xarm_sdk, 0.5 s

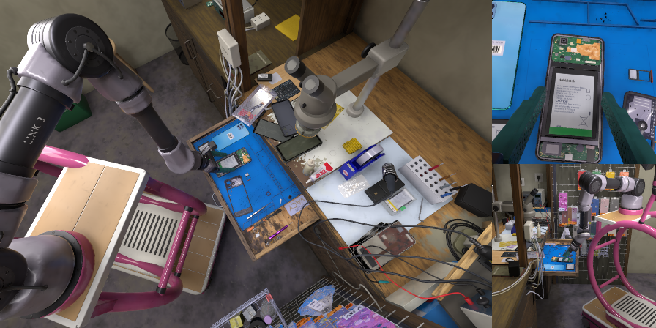R 457 369 25, 44 39 -81, 66 -75 0, 67. Camera 697 69 876, -18 33 -93, 97 24 -10
arm.set_servo_cartesian([456.7, 369.4, 24.9, 179.8, -35.8, 41.5])
arm.set_gripper_position(710)

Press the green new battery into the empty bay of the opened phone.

arm.set_servo_cartesian([457.4, 369.8, 28.6, 179.8, -36.3, 41.5])
arm.set_gripper_position(317)
